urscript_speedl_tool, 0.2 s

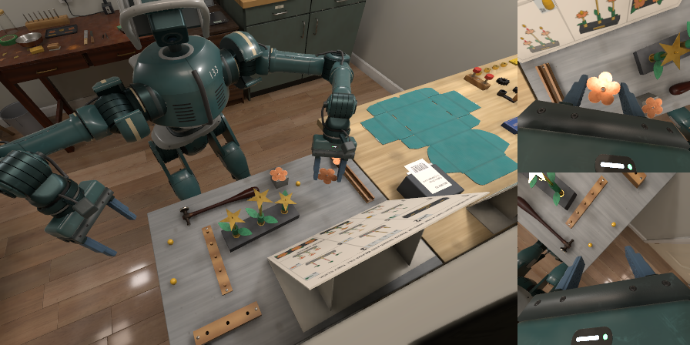R -315 502 224, 35 94 -7, -20 0 -98, 74. L 188 592 435, -4 93 -37, -99 0 13, 57. Base. Camera 694, -2 79 61, 100 2 0

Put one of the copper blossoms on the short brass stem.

speedl(in_tool([0.000, 0.000, 0.000, 0.00, 0.00, 0.00]), a=5) # right
rq_move(83) # right
speedl(in_tool([0.194, 0.217, -0.004, -0.47, 0.05, 1.14]), a=5) # left
rq_move(144) # left
set_base([0.000, 0.000, 0.00])
